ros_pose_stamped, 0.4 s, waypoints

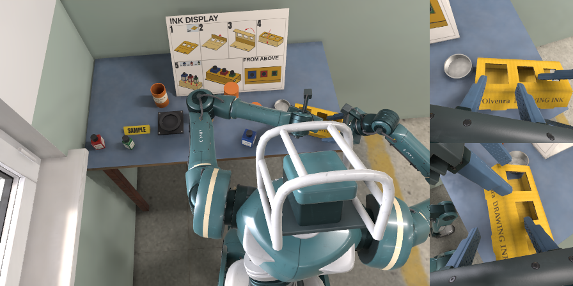R 419 -117 61, 22 57 -79, 98 -12 19, 73. L 446 -33 84, 61 -20 -77, -31 -95 0, 48. Base. Camera -170 132 1094, 41 11 -90, 18 -98 -4
right_pose: {position: {x: 0.4192, y: -0.1166, z: 0.0613}, orientation: {x: -0.688, y: -0.649, z: -0.293, w: 0.141}}
right_gripper: {position: 0.0726}
left_pose: {position: {x: 0.4464, y: -0.0326, z: 0.0843}, orientation: {x: 0.929, y: -0.147, z: 0.336, w: 0.052}}
left_gripper: {position: 0.0479}
base: {forward: 0.0000, left: 0.0000, turn_left: 0.000}

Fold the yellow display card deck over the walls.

right_pose: {position: {x: 0.4191, y: -0.1166, z: 0.0602}, orientation: {x: -0.689, y: -0.648, z: -0.290, w: 0.144}}
right_gripper: {position: 0.0837}
left_pose: {position: {x: 0.4504, y: -0.0327, z: 0.0662}, orientation: {x: 0.928, y: -0.147, z: 0.338, w: 0.053}}
base: {forward: -0.0001, left: 0.0000, turn_left: 0.000}
